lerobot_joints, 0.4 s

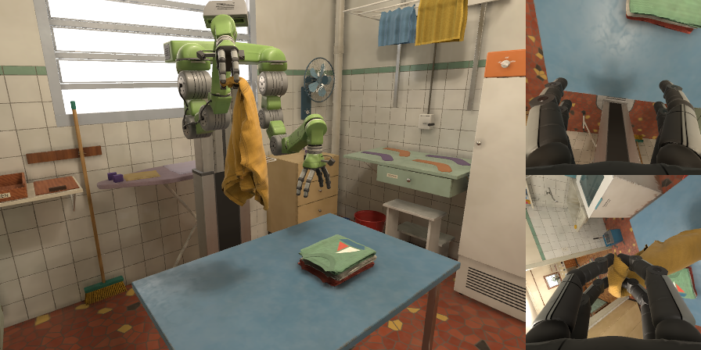R joints 0 -2 97 72 49 -160 -102, 523 -284 621, 69 -34 -64, -58 28 -76, 0, tips 19 -3 147, 18 12 147, -18 11 146, -18 -5 147. L joints -12 -12 48 83 105 165 -145, 453 118 199, 0 0 -100, 15 -99 0, 126, tips 18 74 147, 18 -74 147, -18 -74 147, -18 74 147. Torso joints 830. Base. Camera 1361 -757 599, -79 55 -26, 57 82 -2
{"right_j1.pos": 0.0, "right_j2.pos": -2.4, "right_j3.pos": 96.6, "right_j4.pos": 71.8, "right_j5.pos": 48.5, "right_j6.pos": -160.4, "right_j7.pos": -102.4, "right_grip.pos": 0, "right_thumb_x.pos": 19.1, "right_thumb_y.pos": -3.2, "right_thumb_z.pos": 147.3, "right_index_x.pos": 18.4, "right_index_y.pos": 12.0, "right_index_z.pos": 147.4, "right_middle_x.pos": -18.4, "right_middle_y.pos": 10.7, "right_middle_z.pos": 146.5, "right_ring_x.pos": -18.4, "right_ring_y.pos": -5.3, "right_ring_z.pos": 147.1, "left_j1.pos": -11.9, "left_j2.pos": -12.1, "left_j3.pos": 47.9, "left_j4.pos": 82.7, "left_j5.pos": 104.9, "left_j6.pos": 165.0, "left_j7.pos": -144.6, "left_grip.pos": 100, "left_thumb_x.pos": 18.4, "left_thumb_y.pos": 74.0, "left_thumb_z.pos": 146.6, "left_index_x.pos": 18.4, "left_index_y.pos": -74.1, "left_index_z.pos": 146.5, "left_middle_x.pos": -18.4, "left_middle_y.pos": -74.1, "left_middle_z.pos": 146.5, "left_ring_x.pos": -18.4, "left_ring_y.pos": 74.1, "left_ring_z.pos": 146.5, "t1.pos": 830.5, "forward.pos": 0.0, "left.pos": 0.0, "turn_left.pos": 0.0}

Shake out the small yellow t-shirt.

{"right_j1.pos": 0.1, "right_j2.pos": -2.4, "right_j3.pos": 96.5, "right_j4.pos": 71.8, "right_j5.pos": 48.6, "right_j6.pos": -160.3, "right_j7.pos": -102.5, "right_grip.pos": 0, "right_thumb_x.pos": 18.3, "right_thumb_y.pos": 28.8, "right_thumb_z.pos": 124.8, "right_index_x.pos": 18.4, "right_index_y.pos": -33.9, "right_index_z.pos": 114.6, "right_middle_x.pos": -18.4, "right_middle_y.pos": -32.3, "right_middle_z.pos": 115.4, "right_ring_x.pos": -18.4, "right_ring_y.pos": 37.3, "right_ring_z.pos": 113.4, "left_j1.pos": -11.9, "left_j2.pos": -12.1, "left_j3.pos": 47.9, "left_j4.pos": 82.7, "left_j5.pos": 104.9, "left_j6.pos": 164.9, "left_j7.pos": -144.6, "left_grip.pos": 100, "left_thumb_x.pos": 18.4, "left_thumb_y.pos": 74.0, "left_thumb_z.pos": 146.6, "left_index_x.pos": 18.4, "left_index_y.pos": -74.1, "left_index_z.pos": 146.5, "left_middle_x.pos": -18.4, "left_middle_y.pos": -74.1, "left_middle_z.pos": 146.5, "left_ring_x.pos": -18.4, "left_ring_y.pos": 74.1, "left_ring_z.pos": 146.5, "t1.pos": 830.5, "forward.pos": 0.0, "left.pos": 0.2, "turn_left.pos": 0.0}
